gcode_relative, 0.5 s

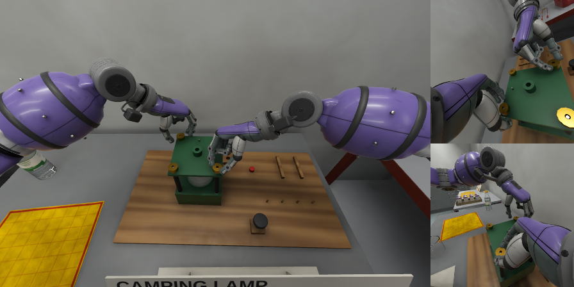R 420 -7 943, -44 37 -82, 64 77 0, 9, tips 16 30 124, 15 64 125, 7 45 63, -10 43 56. L 533 105 938, 0 0 -100, -57 82 0, 42, tips 15 -19 124, 24 -75 125, 7 -76 126, -10 -40 66. Base. Head 0 47. Camera 174 0 1287, 68 0 -73, 0 -100 0

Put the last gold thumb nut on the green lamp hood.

T1 G91 G1 X-0.2 Y0.2 Z-2.5 A0.0 B0.0 C0.0 S15.0
T1 M100 (thumb) -0.7 -11.1 2.1
T1 M100 (index) -0.8 10.0 1.5
T1 M100 (middle) 0.0 -0.5 3.0
T1 M100 (ring) 0.0 -0.5 3.2
T2 G91 G1 X0.0 Y0.0 Z0.0 A0.0 B0.0 C0.0 S42.2
